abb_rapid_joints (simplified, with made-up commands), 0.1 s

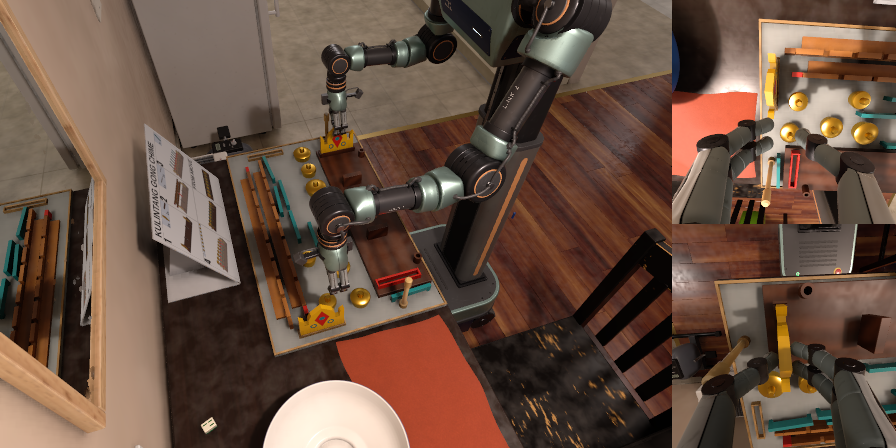R joints -13 4 109 7 -95 -88, 346 -242 873, 1 5 -100, 0 100 5, 11, tips 0 -14 145, 12 15 146, -12 15 146. L joints 24 13 74 12 -99 87, 540 332 935, -1 0 -100, 0 -100 0, 23, tips 0 21 146, 12 -19 146, -12 -19 146. Torso joints 875. Base. Camera 702 856 1800, -19 -60 -77, -95 31 0
T_ROB_R: MoveAbsJ [-13.1,4.0,108.9,7.0,-95.2,-88.4], v10, fine, tool0;
T_ROB_R: g_MoveTo 11.3;
T_ROB_R: Set_thumb [0.0,-13.8,145.2];
T_ROB_R: Set_index [11.5,14.5,146.3];
T_ROB_R: Set_middle [-11.5,14.6,146.4];
T_ROB_L: MoveAbsJ [24.1,12.6,74.2,11.7,-99.1,86.6], v10, fine, tool0;
T_ROB_L: g_MoveTo 22.8;
T_ROB_L: Set_thumb [0.0,20.9,145.7];
T_ROB_L: Set_index [11.5,-19.0,146.3];
T_ROB_L: Set_middle [-11.5,-19.0,146.3];
Set_torso [875.0];
Set_base [0.0,0.0,0.0];

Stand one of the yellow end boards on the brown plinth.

T_ROB_R: MoveAbsJ [-13.2,4.0,109.2,7.1,-95.4,-88.3], v20, fine, tool0;
T_ROB_R: g_MoveTo 20.8;
T_ROB_R: Set_thumb [0.0,-20.8,145.2];
T_ROB_R: Set_index [11.5,19.5,146.3];
T_ROB_R: Set_middle [-11.5,19.5,146.4];
T_ROB_L: MoveAbsJ [30.8,12.8,58.5,11.0,-89.9,83.4], v800, fine, tool0;
T_ROB_L: g_MoveTo 22.6;
T_ROB_L: Set_index [11.5,-19.3,146.4];
T_ROB_L: Set_middle [-11.5,-19.3,146.4];
Set_base [-0.1,-0.1,0.0];
